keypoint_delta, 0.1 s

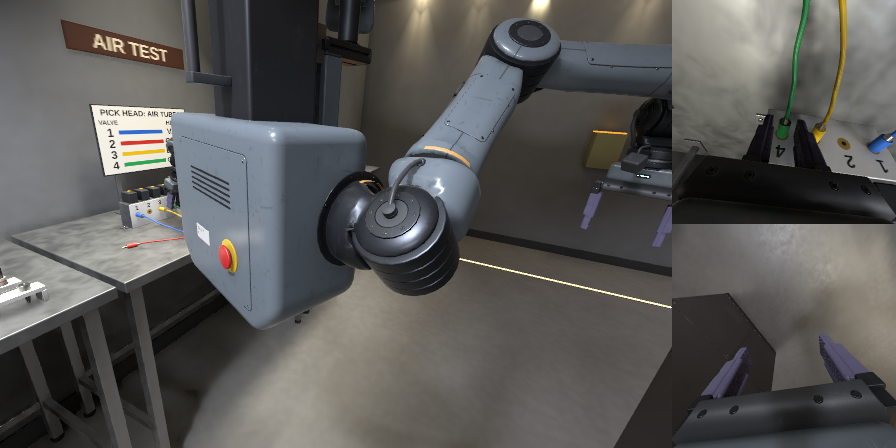R 561 173 537, 0 100 0, -68 0 73, 94. L -657 409 1218, -33 93 15, -41 0 -91, 30. Base. Camera 470, 2 35 94, 100 -7 0

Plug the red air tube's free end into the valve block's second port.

R500500500 L505486493500500499498500499
